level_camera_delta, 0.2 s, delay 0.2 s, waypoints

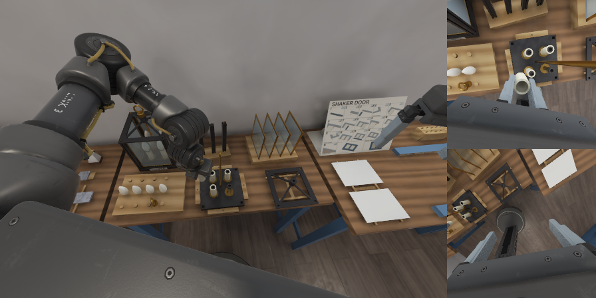R 392 267 215, 0 100 0, 97 0 -25, 110. L -87 557 319, 6 97 24, 96 0 -27, 27. Base. Head 14 52. Camera 774, 0 79 62, 100 0 0

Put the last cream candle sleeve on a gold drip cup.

R500500500500500500500 L596527498499501500498 B501500500 E499500
